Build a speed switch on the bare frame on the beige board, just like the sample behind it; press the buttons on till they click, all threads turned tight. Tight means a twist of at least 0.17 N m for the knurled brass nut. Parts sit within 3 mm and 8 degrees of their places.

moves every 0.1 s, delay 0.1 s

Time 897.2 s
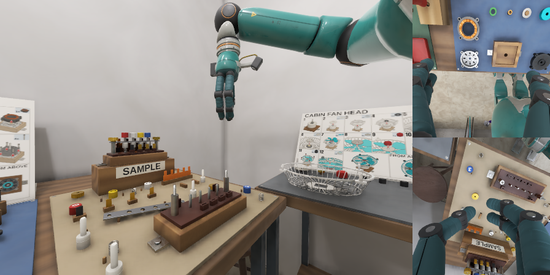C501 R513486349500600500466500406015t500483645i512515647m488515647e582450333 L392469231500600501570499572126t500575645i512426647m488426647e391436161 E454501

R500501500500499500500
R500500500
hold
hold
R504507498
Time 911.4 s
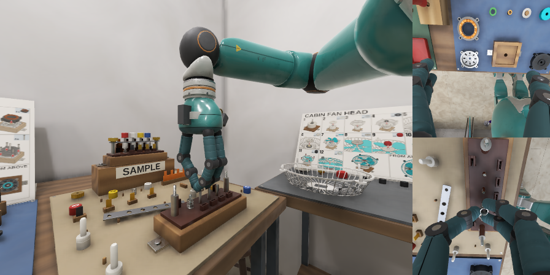C501 R497520319500600500578500437001t500490645i512510647m488507647e567462342 L392469231500600501570499572126t500575645i512426647m488426647e391436161 E454501

R500505500
R500506500
R500506500
R500506500
hold
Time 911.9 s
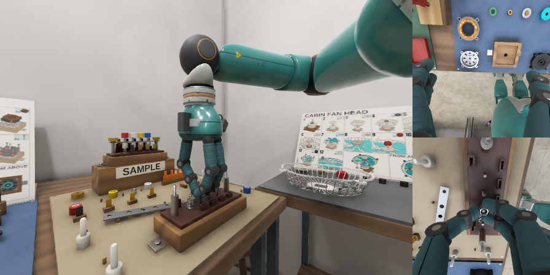C501 R497523319500600500578500437001t500490645i512510647m488507647e567463343 L392469231500600501570499572126t500575645i512426647m488426647e391436161 E454501

R500501500
hold
hold
Rt500501500
Rt500501500i500499500
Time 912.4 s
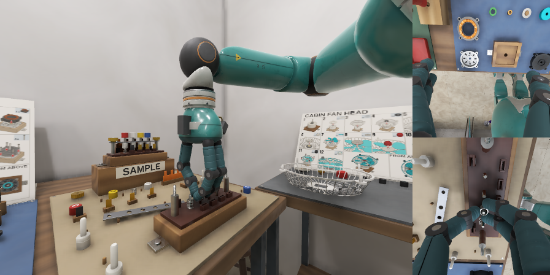C501 R497524319500600500578500437001t500490645i512510647m488507647e567464343 L392469231500600501570499572126t500575645i512426647m488426647e391436161 E454501

Rt500499500i500501500m500501500
Rt500497500i500503500m500503500
Rt500496500i500504500m500505500
Rt500494500i500506500m500508500
hold
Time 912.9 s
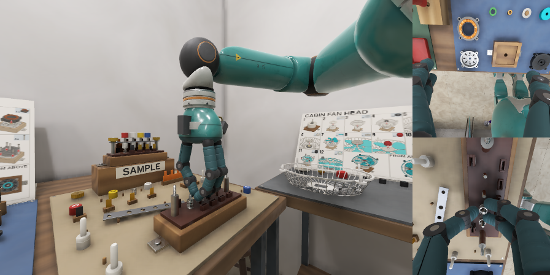C501 R497524319500600500578500437009t500486646i512513647m488511647e567464343 L392469231500600501570499572126t500575645i512426647m488426647e391436161 E454501

Ri500502500
hold
hold
R500497500
R500491500
R499484506500499500500
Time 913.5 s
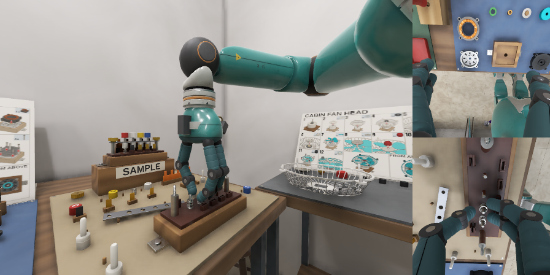C501 R497523319500600500578500437015t500483646i512515647m488516647e567463342 L392469231500600501570499572126t500575645i512426647m488426647e391436161 E454501

R496480519500496500500
R493483533500494500500
R491492544500493500500
R490500550500492499500
R490504551500492499500
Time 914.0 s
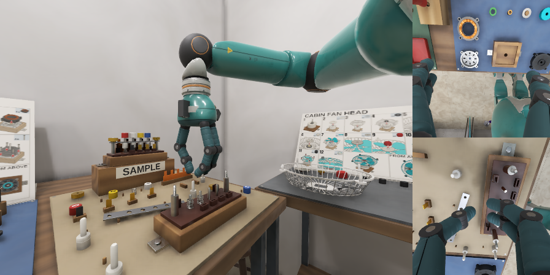C501 R494516332500600500582500443015t500483646i512515647m488516647e568462342 L392469231500600501570499572126t500575645i512426647m488426647e391436161 E454501

R490505551500492500500
R490506552501492501500
R489506552501492501500
R489505551501491500500
R489505551501491500500
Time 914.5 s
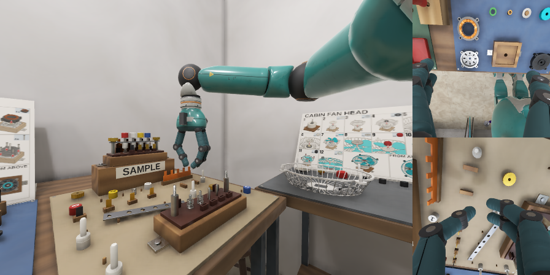C501 R488518360500600499590500456015t500483646i512515647m488516647e561467345 L392469231500600501570499572126t500575645i512426647m488426647e391436161 E454501

R489505551501492500500
R489506551501492500500
R489506550501492500500
R490507544501493500500
R493507532501495500500
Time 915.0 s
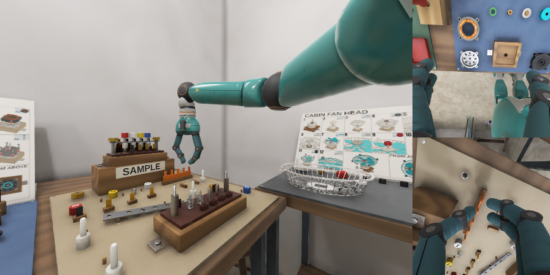C501 R483521388500600499596499471015t500483646i512515647m488516647e544472347 L392469231500600501570499572126t500575645i512426647m488426647e391436161 E454501

R496506520
R498503509502499500500
hold
hold
R498506501
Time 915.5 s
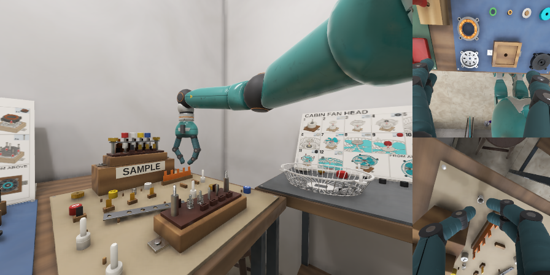C501 R481523398500600500597500476015t500483646i512515647m488516647e535473347 L392469231500600501570499572126t500575645i512426647m488426647e391436161 E454501

R497513502
R497518501
R498520501
R499517501
R500511500500500501500
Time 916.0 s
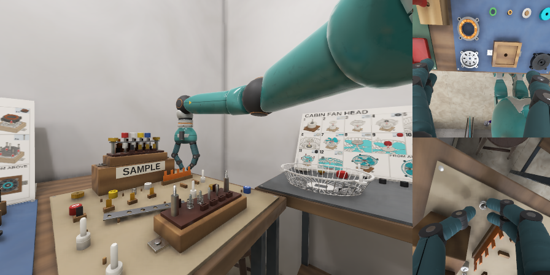C501 R480531398500600500597500476015t500483646i512515647m488516647e533476346 L392469231500600501570499572126t500575645i512426647m488426647e391436161 E454501

R500505500
hold
R500500500
hold
hold
Rt500505500i500495500m500495500
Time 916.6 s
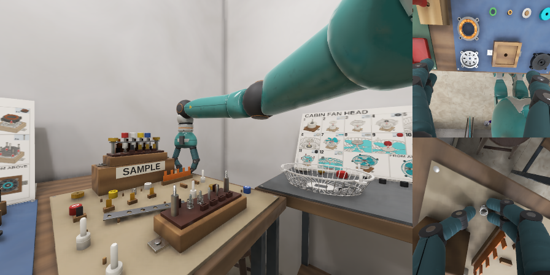C501 R480533398500600500597500476015t500483646i512515647m488516647e534477346 L392469231500600501570499572126t500575645i512426647m488426647e391436161 E454501

hold
Rt500505500i500495500m500495500
Rt500506500i500494500m500494500
Rt500505500i500494500m500494500
Rt500505500i500494500m500494500
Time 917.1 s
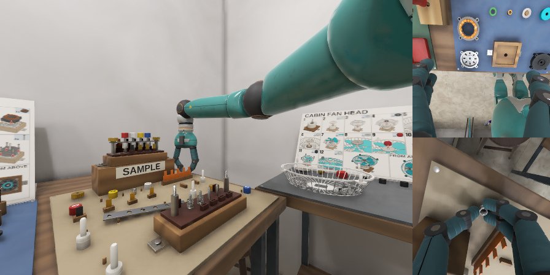C501 R480533398500600500597500476002t500490646i512509647m488509647e534477346 L392469231500600501570499572126t500575645i512426647m488426647e391436161 E454501

Rt500502499i500498499m500498499
hold
R500499500
R500492500
R500483499500501500500
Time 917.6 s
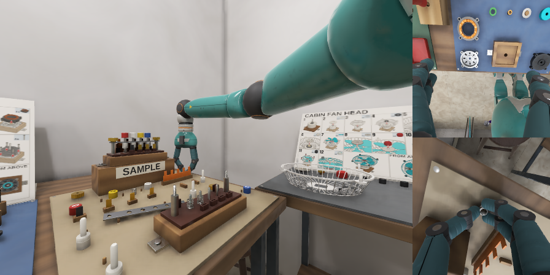C501 R480533398500600500597500476001t500490646i512509647m488509647e534477346 L392469231500600501570499572126t500575645i512426647m488426647e391436161 E454501

R501470494500504500500
R504463487500506500500
R508469472500507500500
R512482457500508499500
R515493450499508499500
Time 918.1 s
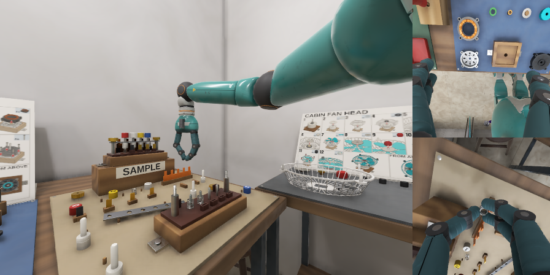C501 R483517387500600501594501465001t500490646i512509647m488509647e546470347 L392469231500600501570499572126t500575645i512426647m488426647e391436161 E454501

R515498448499508500500e541490495
R515500447499508500500
R515500447499508500500
R514501447499508500500
R514500447499508500500
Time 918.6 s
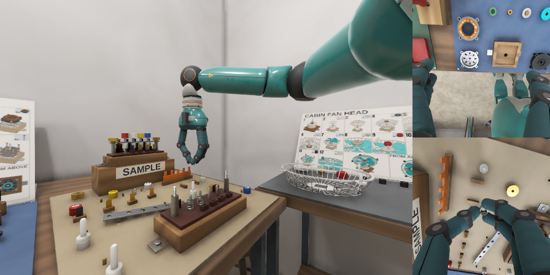C501 R490517361500600501588501453001t500490646i512509647m488509647e561466345 L392469231500600501570499572126t500575645i512426647m488426647e391436161 E454501

R514500447499508500500
R514500448499508500500
R514501448498508500500
R513502451498507500500
R510504462499505500500
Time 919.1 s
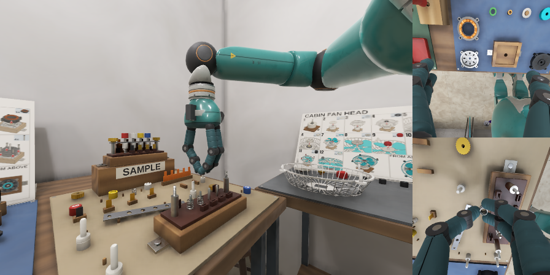C501 R498517333500600501580501440001t500490646i512509647m488509647e572461341 L392469231500600501570499572126t500575645i512426647m488426647e391436161 E454501

R506505475499504500500
R503503488
hold
hold
hold
R500502500
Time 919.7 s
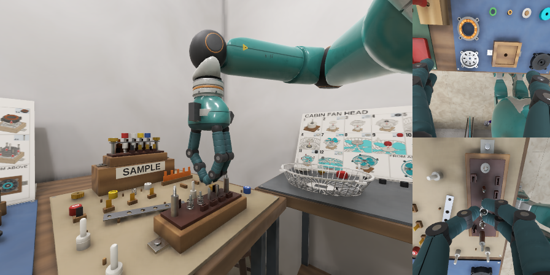C501 R501518324500600500577500437001t500490646i512509647m488509647e573460340 L392469231500600501570499572126t500575645i512426647m488426647e391436161 E454501

R500504500
R500504500
R499504501
R500504500
R500505500
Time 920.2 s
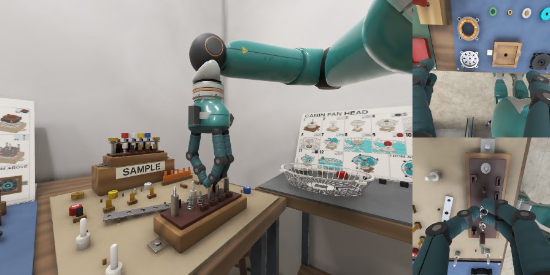C501 R500520324500600500578500437001t500490646i512509647m488509647e573461340 L392469231500600501570499572126t500575645i512426647m488426647e391436161 E454501

R500505500
R500506500
R500506500
R500506500
R500505500
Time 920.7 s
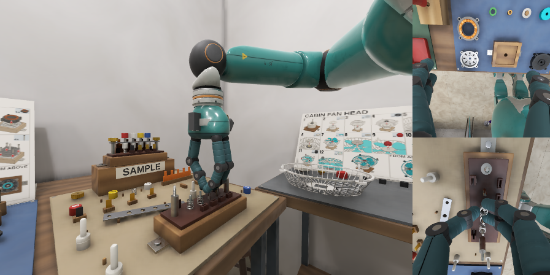C501 R500523324500600500577500437001t500490646i512509647m488509647e573461340 L392469231500600501570499572126t500575645i512426647m488426647e391436161 E454501

R500504500
hold
hold
hold
Rt500501500i500499500m500499500
Rt500501500i500499500m500499500
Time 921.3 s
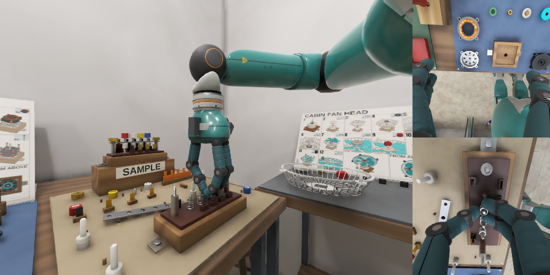C501 R501524324500600500578500437001t500490646i512509647m488509647e573462340 L392469231500600501570499572126t500575645i512426647m488426647e391436161 E454501

Rt500499500i500501500m500501500
Rt500497500i500503500m500503500
Rt500496500i500504500m500505500
Rt500494500i500507500m500507500
Rm500505500
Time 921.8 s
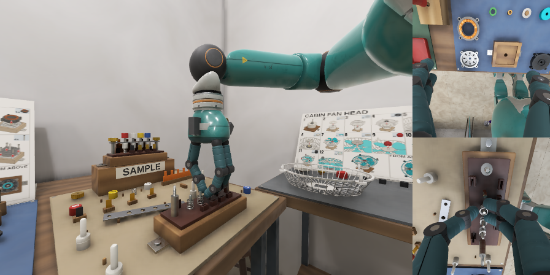C501 R501524324500600500578500437008t500487646i512512647m488512647e573462340 L392469231500600501570499572126t500575645i512426647m488426647e391436161 E454501

Rt500497499i500503499
hold
hold
R500496500500501500500
R499488500500502500500
R494482503500509500500
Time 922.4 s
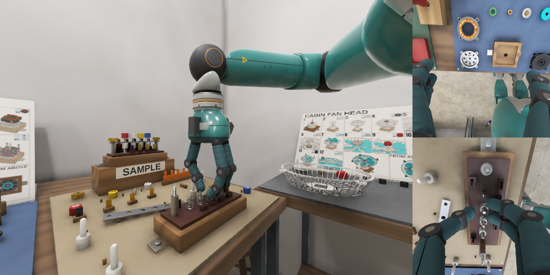C501 R501524324500600500577500436015t500483645i512515646m488516647e573462340 L392469231500600501570499572126t500575645i512426647m488426647e391436161 E454501

R485481509499522500500e484500505
R475486514499532500500e475504509
R468494518500536500500
R465501519500538500500
R465504519500539500500
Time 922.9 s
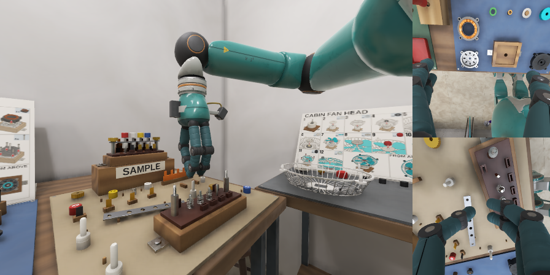C501 R491516330500600500544500410015t500483645i512515646m488516647e564463344 L392469231500600501570499572126t500575645i512426647m488426647e391436161 E454501

R465505520500539500500
R465505520500538500500
R465505519500538500500
R465505519501539500500
R465505519501539500500
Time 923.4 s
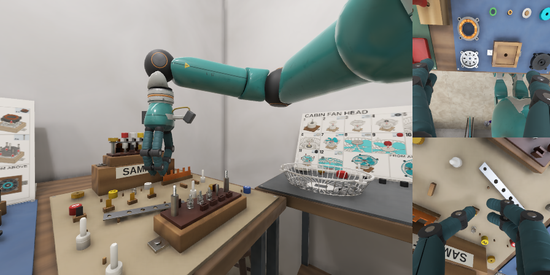C501 R470519341501600499467499406015t500483645i512515646m488516647e541471347 L392469231500600501570499572126t500575645i512426647m488426647e391436161 E454501

R466505519500538501500
R470506516500533501500
R478507512501524500500
R487506508501514500500
R494503504
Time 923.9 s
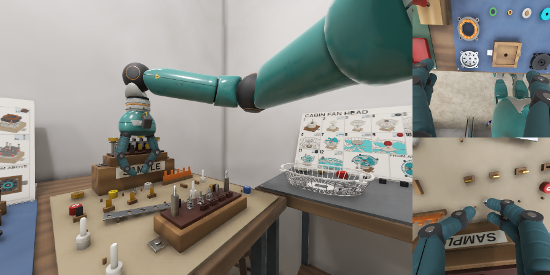C501 R455522349501600499422500437015t500483645i512515646m488516647e529473346 L392469231500600501570499572126t500575645i512426647m488426647e391436161 E454501

hold
hold
hold
R500507500
R500515499
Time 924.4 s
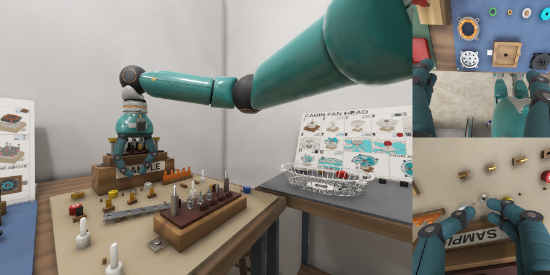C501 R454522350500600500419500441015t500483645i512515646m488516647e527474346 L392469231500600501570499572126t500575645i512426647m488426647e391436161 E454501

R500521499
R500522500
R500518500
R500512500500501500500
R500506500
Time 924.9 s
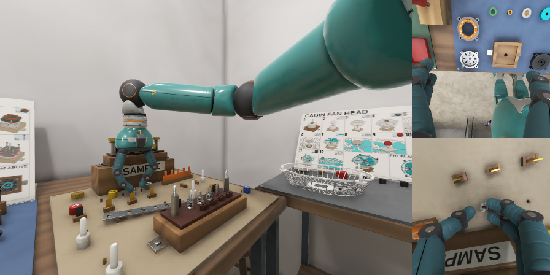C501 R454533350500600500419500441015t500483645i512515646m488516647e528479345 L392469231500600501570499572126t500575645i512426647m488426647e391436161 E454501

R500502500
hold
hold
Rt500504500i500496500m500494499
hold
Rt500504500i500496500
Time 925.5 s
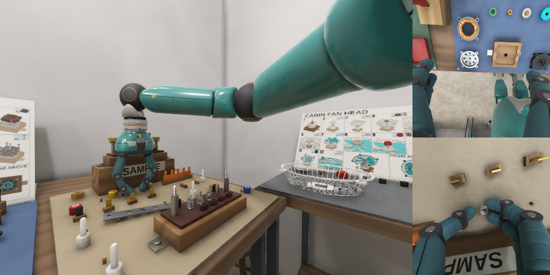C501 R454534350500600500419500442010t500486645i512513646m488512646e528479345 L392469231500600501570499572126t500575645i512426647m488426647e391436161 E454501

Rt500504500i500495500m500495500
Rt500504500m500496500
Rt500504500i500495500m500496500
Rt500499500i500495500m500495500
Rt500499500i500495500m500501500
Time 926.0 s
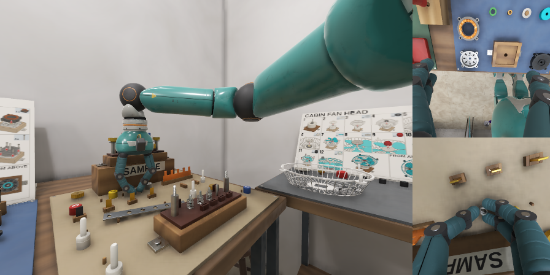C501 R454534350500600500419500442002t500489646i512508647m488508647e528479345 L392469231500600501570499572126t500575645i512426647m488426647e391436161 E454501

Rt500502499i500500499m500499499
Ri500501499
R500496500500498500500t500504499i500501499m500498499
R501489499500496500500i500499500
R507481497500489500500m500498500
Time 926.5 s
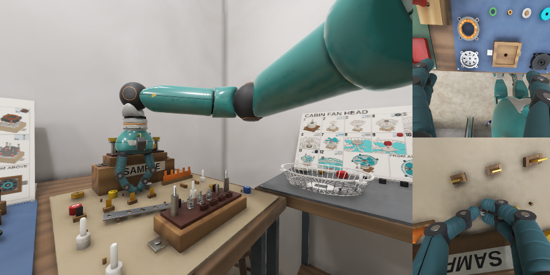C501 R454532350500600500420500440001t500490645i512508646m488508646e528479345 L392469231500600501570499572126t500575645i512426647m488426647e391436161 E454501

R517478493500477500500
R528480489500467500500e528485504
R535486486500463500500
R537491484500462500500
R538493484500462500500
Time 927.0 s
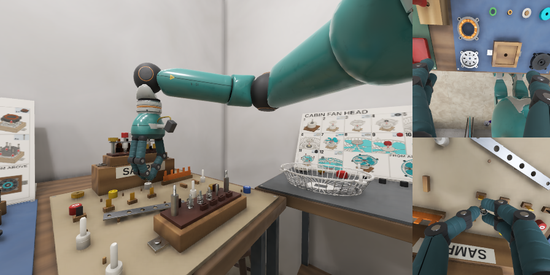C501 R469523344500600501467500406001t500490645i512508647m488508647e543471347 L392469231500600501570499572126t500575645i512426647m488426647e391436161 E454501

R538493484500462500500
R539494484500462499500
R539494484500461499500
R538494484500461499500
R538494484500462499500
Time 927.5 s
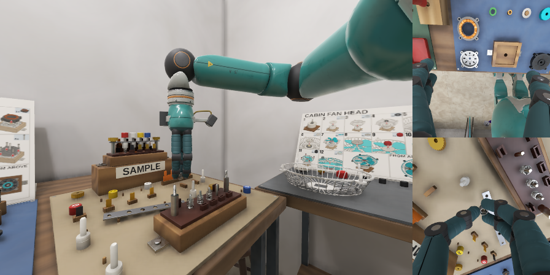C501 R489519335500600501537501407001t500490645i512508647m488508647e563465344 L392469231500600501570499572126t500575645i512426647m488426647e391436161 E454501

R537494484500463499500
R532496486499468499500
R524500490499477500500
R514502494500486500500
R506502497
